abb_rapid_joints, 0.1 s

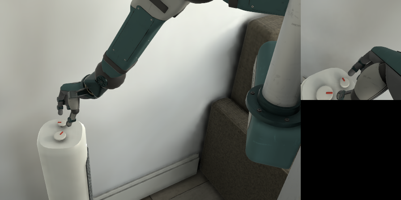R joints -75 86 66 -14 32, 202 667 792, -27 23 -93, 64 77 0, 24, tips 15 20 124, 15 74 125, 6 43 73. Torso joints 805. Camera -508 258 1531, 75 17 -64, 26 -97 4
MoveAbsJ [-75.4,85.7,66.4,-13.9,32.3], vmax, fine, tool0;
g_MoveTo 23.6;
Set_thumb [15.1,19.8,124.2];
Set_index [14.9,73.7,125.2];
Set_middle [6.3,43.1,73.2];
Set_torso [805.2];

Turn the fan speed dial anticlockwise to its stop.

MoveAbsJ [-75.5,83.2,74.7,-22.9,41.0], vmax, fine, tool0;
g_MoveTo 25.8;
Set_thumb [14.8,19.2,124.2];
Set_index [14.9,75.0,125.1];
Set_middle [6.4,43.2,73.2];
